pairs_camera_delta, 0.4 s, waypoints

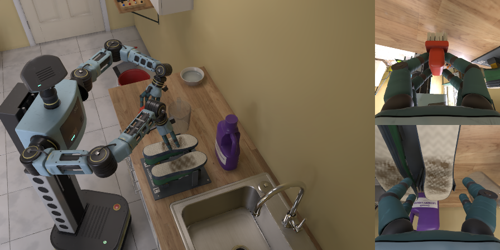R -80 58 1602, 23 57 79, -36 -71 61, 93, tips 19 -55 131, 19 54 131, -19 54 131, -19 -55 131. L -212 -94 1832, -43 81 39, 66 58 -48, 21, tips 19 18 130, 19 -20 131, -19 -19 131, -19 17 131. Base. Camera 2325, 1 -67 -74

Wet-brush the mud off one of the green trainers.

R: position x=+0 y=+0 z=+0 grip=-1 thumb thumb_x=+0 thumb_y=+0 thumb_z=+0 index index_x=+0 index_y=+0 index_z=+0 middle middle_x=+0 middle_y=+0 middle_z=+0 ring ring_x=+0 ring_y=+0 ring_z=+0 | L: position x=+45 y=-68 z=-54 rotation rx=+9.7 ry=-22.6 rz=-28.1 grip=-15 thumb thumb_x=+0 thumb_y=-26 thumb_z=-14 index index_x=+0 index_y=+39 index_z=-23 middle middle_x=+0 middle_y=+37 middle_z=-23 ring ring_x=+0 ring_y=-36 ring_z=-23 | base forward=+0 left=+0 turn_left=+0.0
